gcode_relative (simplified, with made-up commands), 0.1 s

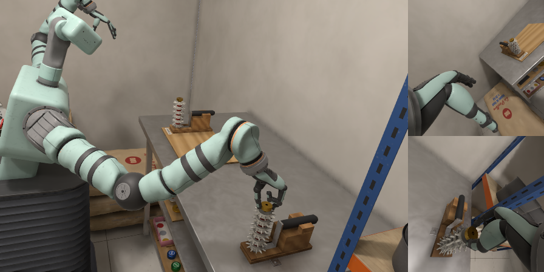R 598 -607 163, 0 0 -100, 86 -51 0, 11, tips 9 22 104, 17 56 105, 5 37 59. L 330 453 374, 0 0 -100, -100 0 0, 81, tips 13 10 103, 18 -89 104, 3 -89 105. Base. Camera 175 -1086 619, 39 82 -43, 92 -38 11

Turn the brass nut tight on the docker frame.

T1 G91 G1 X0.0 Y0.0 Z0.0 A0.0 B0.0 C0.0 S0.0
T1 M100 (thumb) 0.1 -5.6 1.7
T1 M100 (index) -0.6 5.7 1.5
